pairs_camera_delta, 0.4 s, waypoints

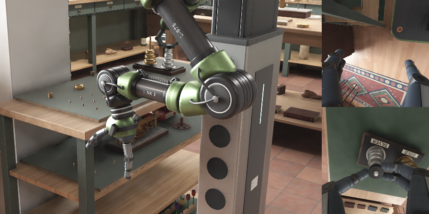R 39 -273 2243, -2 95 31, -97 -9 21, 21, tips 0 -20 129, 12 18 130, -12 18 130. L -146 146 1381, -34 80 50, 73 56 -39, 126, tips 0 75 145, 12 -74 147, -12 -74 147. Base. Camera 565, 3 -95 -31

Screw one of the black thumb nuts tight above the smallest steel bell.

R: position x=+1 y=+0 z=+1 rotation rx=+0.3 ry=-17.7 rz=-5.3 grip=-1 thumb thumb_x=+0 thumb_y=-1 thumb_z=+0 index index_x=+0 index_y=+0 index_z=+1 middle middle_x=+0 middle_y=+0 middle_z=+1 | L: position x=+0 y=+0 z=+0 rotation rx=+0.0 ry=+0.0 rz=+0.0 | base forward=+0 left=+0 turn_left=+0.0
